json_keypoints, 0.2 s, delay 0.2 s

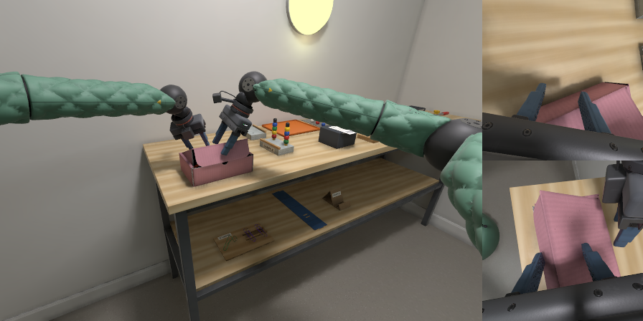R 858 -44 110, 1 50 -87, 92 34 21, 60. L 972 31 68, 34 -31 -88, -13 -95 29, 52. Base. Head -8 24. Camera 153 -13 385, 90 -12 -42, -14 -99 0
{"right": {"points": [856.8, -103.5, 214.2, 821.8, -57.6, 101.8, 894.8, -30.5, 118.2]}, "left": {"points": [930.5, 68.1, 174.3, 967.2, -3.9, 78.5, 976.6, 64.9, 57.8]}, "base": [0.0, 0.0, 0.000], "head": [-0.138, 0.427]}

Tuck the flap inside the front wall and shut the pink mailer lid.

{"right": {"points": [834.9, -111.5, 208.9, 826.2, -56.5, 96.8, 886.9, -33.8, 125.7]}, "left": {"points": [929.8, 67.3, 175.6, 966.5, -4.6, 79.7, 976.0, 64.2, 59.1]}}
